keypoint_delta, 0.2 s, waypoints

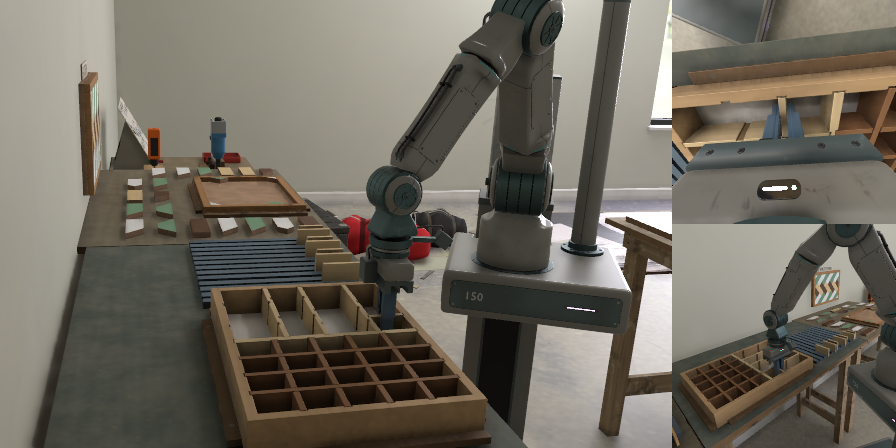R 102 469 1117, 0 100 0, 25 0 -97, 8. Base. Camera 502, 1 26 96, 100 -5 0

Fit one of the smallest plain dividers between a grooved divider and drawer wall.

R501501500496500508500499492 B500500500
